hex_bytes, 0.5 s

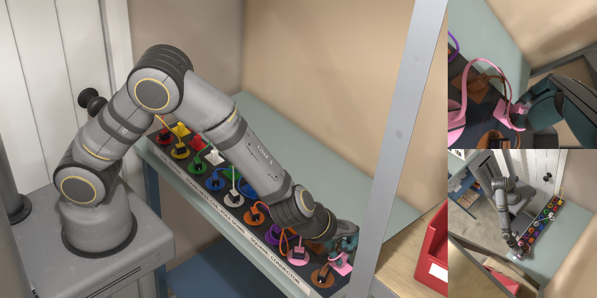R 241 913 751, 17 98 -14, 88 -8 48, 3, tips 10 29 104, 15 51 106, 5 38 53. Base. Camera 1838, 1 65 76, 100 -1 0

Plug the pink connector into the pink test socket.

8137EE83B81C86D803FFF8098517E080D7A47C6800800800800800800
